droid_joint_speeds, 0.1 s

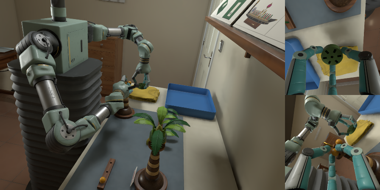R joints 41 36 -71 121 -66 22 -73, 337 88 222, -5 100 0, -2 0 -100, 19, tips 0 -14 145, 16 8 146, -18 9 146. L joints 88 61 -100 123 -126 97 -129, 401 291 140, 0 -1 -100, -95 -30 0, 54, tips 0 34 147, 32 -18 146, -30 -17 146. Torso joints 430. Base. Camera 571 -909 648, -12 89 -43, 98 18 10

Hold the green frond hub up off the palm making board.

[-0.04, -0.01, 0.01, -0.03, 0.00, 0.02, -0.05, 0.97, 0.000, 0.000, 0.000, 0.000, 0.000, 0.000, 0.000, 0.000, 0.000, 0.00, 0.00, 0.00, 0.00, 0.00, 0.00, 0.00, 0.72, 0.000, 0.000, 0.000, 0.000, 0.000, 0.000, 0.000, 0.000, 0.000, 0.000, 0.000, 0.000, 0.00]
